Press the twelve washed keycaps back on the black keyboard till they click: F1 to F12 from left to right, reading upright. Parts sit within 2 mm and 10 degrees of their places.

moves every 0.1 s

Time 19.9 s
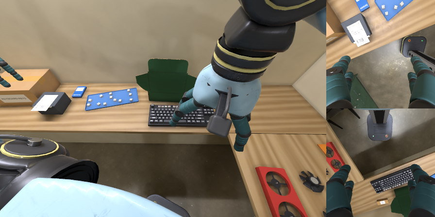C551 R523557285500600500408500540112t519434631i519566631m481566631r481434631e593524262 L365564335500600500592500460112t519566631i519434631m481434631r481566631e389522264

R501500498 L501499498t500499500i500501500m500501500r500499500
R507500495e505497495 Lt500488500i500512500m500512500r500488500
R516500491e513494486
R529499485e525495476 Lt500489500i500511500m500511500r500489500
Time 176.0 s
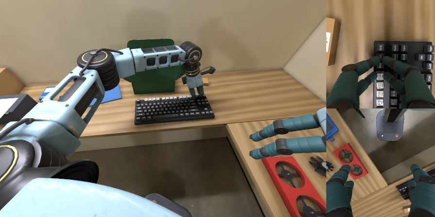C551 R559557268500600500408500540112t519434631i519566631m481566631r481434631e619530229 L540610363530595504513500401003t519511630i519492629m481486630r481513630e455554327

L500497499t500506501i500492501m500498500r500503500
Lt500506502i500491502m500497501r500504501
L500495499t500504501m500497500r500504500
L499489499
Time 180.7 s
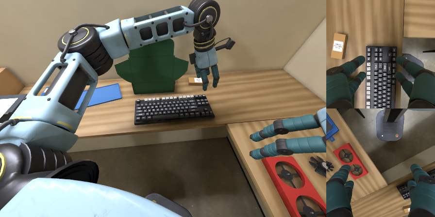C551 R559557268500600500408500540112t519434631i519566631m481566631r481434631e618530229 L541578350530595504513500401059t519538631i519462631m481461631r481538631e453540325

hold
hold
hold
hold
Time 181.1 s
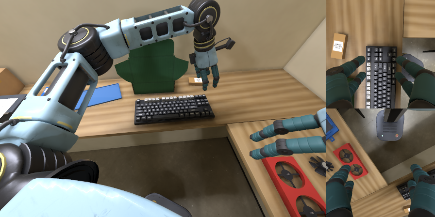C551 R559557268500600500408500540112t519434631i519566631m481566631r481434631e618530229 L541578350530595504513500401059t519538631i519462631m481461631r481538631e453540325

hold
hold
hold
hold
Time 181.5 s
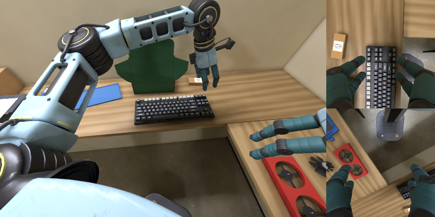C551 R559557268500600500408500540112t519434631i519566631m481566631r481434631e618530229 L541578350530595504513500401059t519538631i519462631m481461631r481538631e453540325

done
